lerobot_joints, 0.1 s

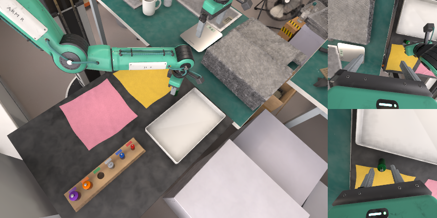R joints 35 -13 -61 56 25 -85 31, 517 157 59, 0 0 -100, 42 -91 0, 49. L joints 39 59 -48 117 67 -97 48, 484 328 290, 0 0 -100, 0 -100 0, 110. Torso joints 865. Base. Camera 775 -247 819, -25 34 -90, 68 73 9
{"right_j1.pos": 35.4, "right_j2.pos": -12.5, "right_j3.pos": -60.6, "right_j4.pos": 56.3, "right_j5.pos": 24.6, "right_j6.pos": -85.3, "right_j7.pos": 31.5, "right_grip.pos": 45, "left_j1.pos": 38.9, "left_j2.pos": 58.9, "left_j3.pos": -47.8, "left_j4.pos": 117.2, "left_j5.pos": 66.8, "left_j6.pos": -96.9, "left_j7.pos": 47.5, "left_grip.pos": 100, "t1.pos": 865.5, "forward.pos": 0.0, "left.pos": 0.0, "turn_left.pos": 0.0}

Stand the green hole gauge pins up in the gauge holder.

{"right_j1.pos": 35.6, "right_j2.pos": -12.7, "right_j3.pos": -62.0, "right_j4.pos": 53.8, "right_j5.pos": 25.6, "right_j6.pos": -82.7, "right_j7.pos": 31.6, "right_grip.pos": 45, "left_j1.pos": 38.9, "left_j2.pos": 58.9, "left_j3.pos": -47.8, "left_j4.pos": 117.3, "left_j5.pos": 66.8, "left_j6.pos": -96.9, "left_j7.pos": 47.5, "left_grip.pos": 100, "t1.pos": 865.5, "forward.pos": 0.1, "left.pos": 0.0, "turn_left.pos": 0.0}
